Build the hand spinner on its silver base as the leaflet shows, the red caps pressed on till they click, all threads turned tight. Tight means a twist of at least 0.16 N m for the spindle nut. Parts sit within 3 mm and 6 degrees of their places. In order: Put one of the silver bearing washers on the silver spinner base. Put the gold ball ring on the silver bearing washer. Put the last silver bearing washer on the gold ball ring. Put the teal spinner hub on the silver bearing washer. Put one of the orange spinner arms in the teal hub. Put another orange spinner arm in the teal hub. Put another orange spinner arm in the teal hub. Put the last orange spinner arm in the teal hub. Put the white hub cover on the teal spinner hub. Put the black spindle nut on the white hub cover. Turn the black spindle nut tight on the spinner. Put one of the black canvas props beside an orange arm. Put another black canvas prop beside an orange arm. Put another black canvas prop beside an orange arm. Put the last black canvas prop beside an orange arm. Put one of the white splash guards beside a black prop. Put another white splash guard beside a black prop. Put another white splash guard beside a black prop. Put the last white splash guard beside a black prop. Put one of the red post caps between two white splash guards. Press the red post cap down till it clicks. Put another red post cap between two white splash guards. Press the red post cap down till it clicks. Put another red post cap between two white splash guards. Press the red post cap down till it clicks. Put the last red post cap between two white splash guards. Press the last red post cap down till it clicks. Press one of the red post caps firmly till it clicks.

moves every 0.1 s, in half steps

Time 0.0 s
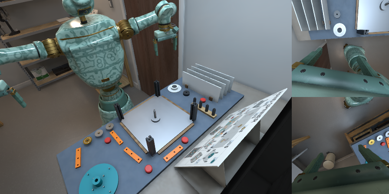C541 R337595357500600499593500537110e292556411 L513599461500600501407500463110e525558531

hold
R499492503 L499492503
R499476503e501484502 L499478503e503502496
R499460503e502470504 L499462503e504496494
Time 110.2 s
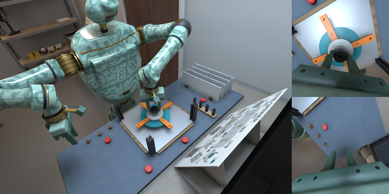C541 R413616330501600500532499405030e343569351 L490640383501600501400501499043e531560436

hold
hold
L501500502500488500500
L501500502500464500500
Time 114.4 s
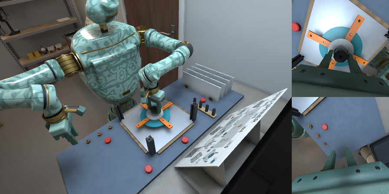C541 R413616330501600500532499405030e343569351 L490640383501600501418500558048e536588438

hold
L498498501
hold
L498498501500500500460
L500500500500500500460
L500500500500500500460
hold
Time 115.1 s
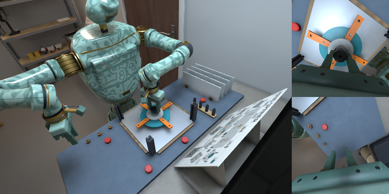C541 R413616330501600499532499405030e343569351 L490640383501600501419500558041e535588438

L501500502500504500500
L501500502500524500500
L500500500500550500500
L500500500500582500500
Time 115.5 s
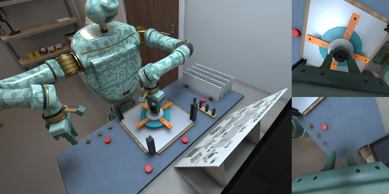C541 R413616330501600500532499405030e343569351 L490640383501600501430500572041e536587438

L498500501500606500500
L498500501500616500500
L499500503500618500500
L499500503499620498500
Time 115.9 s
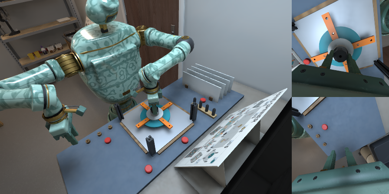C541 R413616330501600500532499405030e343569351 L490640383501600500503500600041e536581438

L499500503499620498500
L497500504499620498500
L497500504499620498500
L497500504499618498500
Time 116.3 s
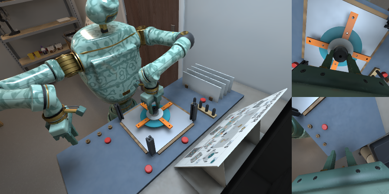C541 R413616330501600500532499405030e343569351 L490640383501600499579500562041e536575438

L497500504502620499500
L498500505502620499500
L498500505499620498500
L498500505501618497500
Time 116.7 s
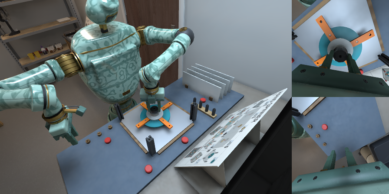C541 R413616330501600500532499405030e343569351 L490640383500600499598500479041e535570438

L500500504501618497500
L500500504501620497500
L500500504501620497500
L500500504501620497500
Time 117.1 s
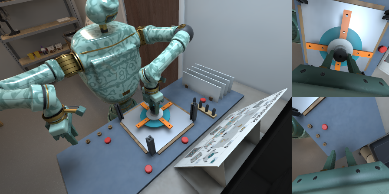C541 R413616330501600500532499405030e343569351 L490640383499600500548501412041e534566437

L500500504499620498500
L501500502499618498500
L501500502499618498500
L501500502499618498500
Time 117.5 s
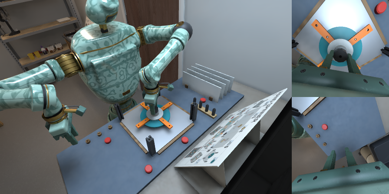C541 R413616330501600500532499405030e343569351 L490640383499600501464501407041e533563437

L501500502499620498500
L501500502499620498500
L501500502499614498500
L500500500497596499500
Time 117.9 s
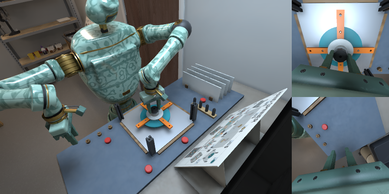C541 R413616330501600500532499405030e343569351 L490640383500600502406501467041e531561436

L500500500500570500500
L500500500500538500500
hold
hold
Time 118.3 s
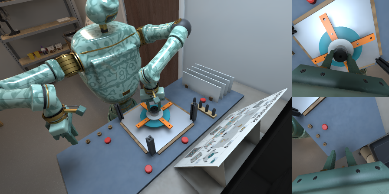C541 R413616330501600500532499405030e343569351 L490640383501600501400501499041e531560436

L498500501500500500510
L498500501500500500508
hold
hold
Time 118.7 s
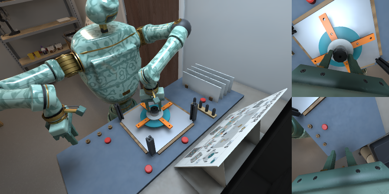C541 R413616330501600500532499405030e343569351 L490640383501600502400501499049e531560436

L501498502500496500500
L501498502500476500500
L500498500498450501500
L500500500498418501500
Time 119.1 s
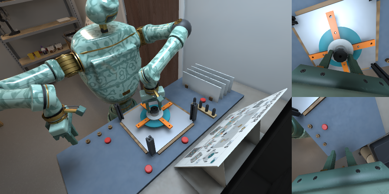C541 R413616330501600500532499405030e343569351 L490640383500600501403500474049e531560436

L501500502500394500500e507518501
L501500502500384500500
L498498501500382500500
L498500501500380500500
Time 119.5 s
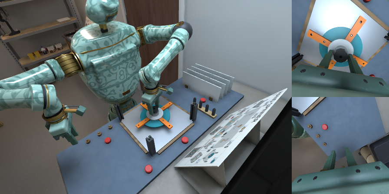C541 R413616330501600500532499405030e343569351 L490640383500600501455501411049e533563437

L500498500498380501500
L501500502498380501500
L501500502500382500500
L498498501500380500500
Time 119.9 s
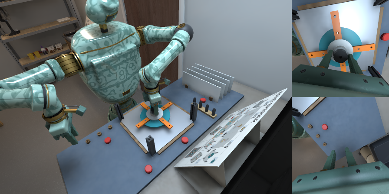C541 R413616330501600500532499405030e343569351 L490640383500600500540500408049e534566437

L500498500500380500500
L501500502498382501500
L501500502498382501500
L498500501500382500500
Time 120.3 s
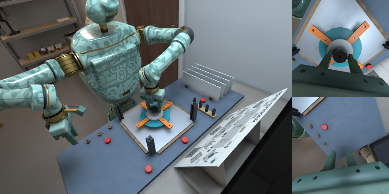C541 R413616330501600500532499405030e343569351 L490640383500600499596500471049e535570438

L500498500500380500500
L500498500500380500500
L499500503498380501500
L499500503500382500500
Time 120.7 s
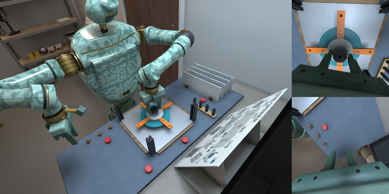C541 R413616330501600500532499405030e343569351 L490640383501600499584500555049e536574438

L500500500500382500500
L499498498500382500500
L500500500500382500500
L499500503498380501500e504534503
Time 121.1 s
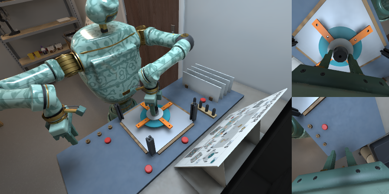C541 R413616330501600500532499405030e343569351 L490640383501600500513499599049e536578438

L499500503498380501500
L500500500500382500500
L500498500500386500500
L498498501500404500500
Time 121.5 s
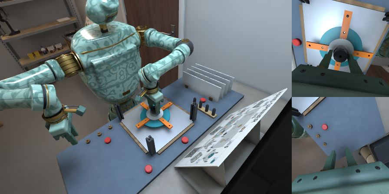C541 R413616330501600500532499405030e343569351 L490640383501600501434500576049e536585438

L501500502500430500500
L501500502500462500500
hold
hold
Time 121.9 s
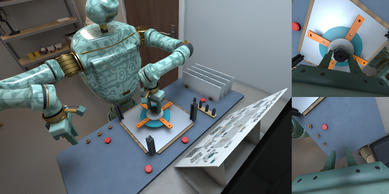C541 R413616330501600500532499405030e343569351 L490640383501600501418501558049e536588438

hold
L500500500500502500460
L500500500500500500460
L500498500500500500460
hold
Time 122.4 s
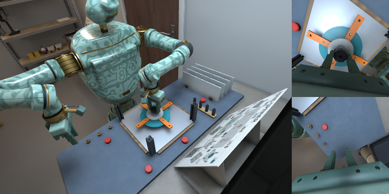C541 R413616330501600500532499405030e343569351 L490640383501600501419500558040e536588438

L500498500500514500500
L500498500500536500500
L500498500500566500500
L498498501500596500500
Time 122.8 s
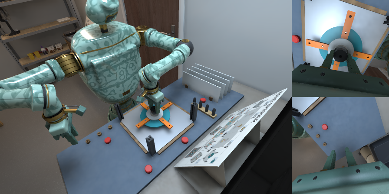C541 R413616330501600499532499405030e343569351 L490640383501600501443500582040e536586438

L498498501500614500500
L498498501500620500500
L496498502500622500500
L496498502500622500500
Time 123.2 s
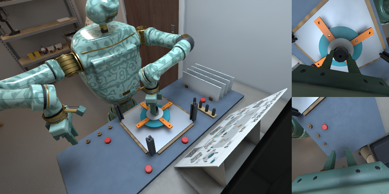C541 R413616330501600500532499405030e343569351 L490640383501600500526500596040e536579438

L497498504500620500500
L497498504499620498500
L497498504499620498500
L497498504500622500500
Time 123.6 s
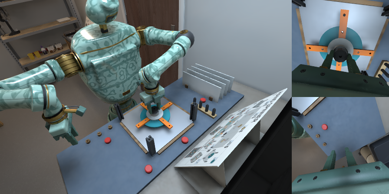C541 R413616330501600500532499405030e343569351 L490640383500600499591500541040e536574438

L498498505502622499500
L498498505501620497500
L498498505499620498500
L498498505499620498500
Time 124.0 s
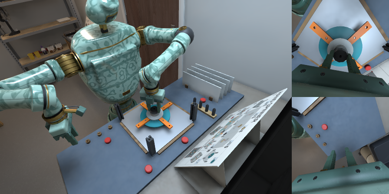C541 R413616330501600500532499405030e343569351 L490640383499600499590500456040e535569438

L500498504501620497500
L500498504501622497500
L500500504499622498500
L502500504499620498500
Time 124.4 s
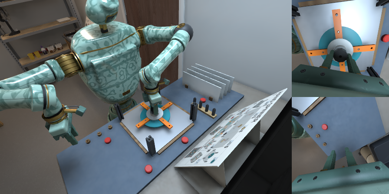C541 R413616330501600500532499405030e343569351 L489640383499600501523501403040e534566437

L502500504499620498500
L502500504499620498500
L501500502499620498500
L503500501499620498500
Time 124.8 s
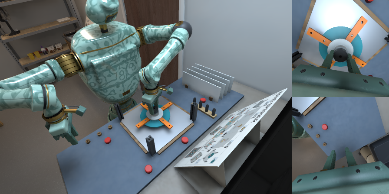C541 R413616330501600500532499405030e343569351 L489640383499600502440501420040e532563437

L503500501497620499500
L502500499497620499500
L500500500497608499500
L500500500497584499500
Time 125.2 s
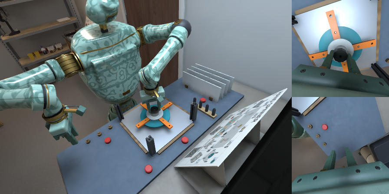C541 R413616330501600499532499405030e343569351 L490640383501600502401501488040e531560436

L500500500498554501500
L500500500498526501500
hold
hold
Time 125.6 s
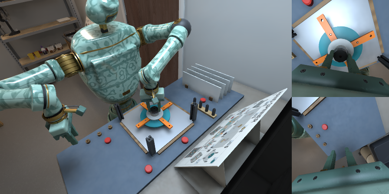C541 R413616330501600500532499405030e343569351 L490640383501600502400501506040e531560436

L499500498498498501510
L499500498498498501508
hold
L499498503500500500500
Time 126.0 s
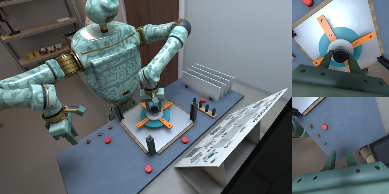C541 R413616330501600500532499405030e343569351 L490640383501600501400501505048e531560436

L499498503500496500500
L498498501500476500500
L500498500500450500500
L501500502500420500500
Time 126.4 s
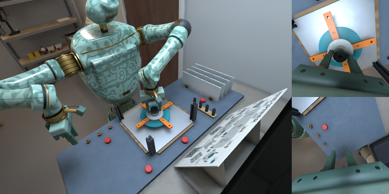C541 R413616330501600500532499405030e343569351 L490640383501600501402501480048e531560436

L501500502500394500500
L501500502498382501500e507516501
L500498500498382501500
L498498501500382500500
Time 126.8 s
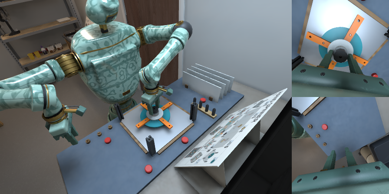C541 R413616330501600500532499405030e343569351 L490640383500600501450500414048e533563437

L499498503500380500500
L499500503500380500500
L500500500498380501500
L500500500498380501500
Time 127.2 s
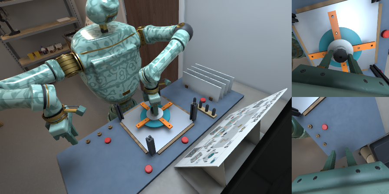C541 R413616330501600500532499405030e343569351 L490640383500600500534500406048e534565437

L501498502500382500500
L501498502500382500500e509522505
L500500500500380500500
L498500501498380501500
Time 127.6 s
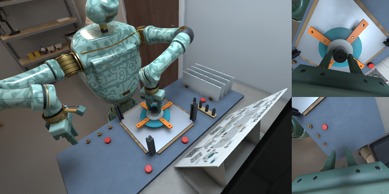C541 R413616330501600500532499405030e343569351 L490640383500600500594500465048e535569438

L498500501498382501500
L501498502500382500500
L501498502500380500500
L500500500500380500500
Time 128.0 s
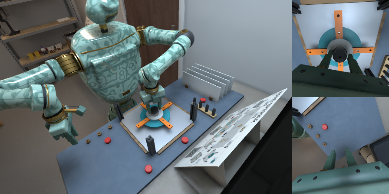C541 R413616330501600500532499405030e343569351 L490640383501600499587500549048e536573438

L498500501500380500500
L500500500500382500500
L500500500500382500500
L500498500498382501500
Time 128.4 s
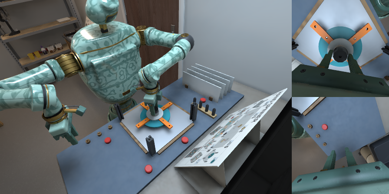C541 R413616330501600500532499405030e343569351 L490640383501600500519499598048e536578438

L499500503500380500500
L499500503500380500500
L500498500500384500500
L500500500500406500500
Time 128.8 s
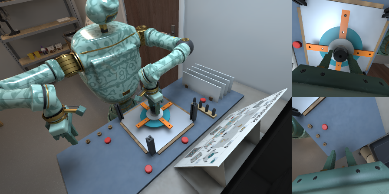C541 R413616330501600500532499405030e343569351 L490640383501600501439500579048e536584438

L499500503500432500500
L499500503500462500500
hold
L500498500
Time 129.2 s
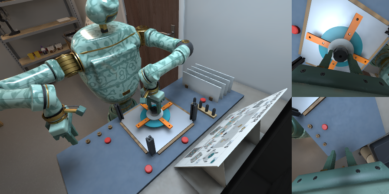C541 R413616330501600500532499405030e343569351 L490640383501600501422500563048e536586438

hold
L500498500500500500460
L500500500500500500460
L498500501500500500460
L500500500498500501490
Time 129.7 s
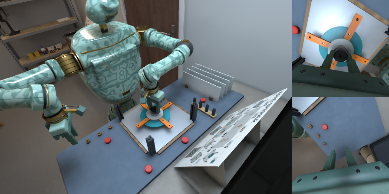C541 R413616330501600499532499405030e343569351 L490640383501600501422500563040e536586438

L500500500498504501490
L500500500500524500490
L500500500500550500500
L498500501500582500500
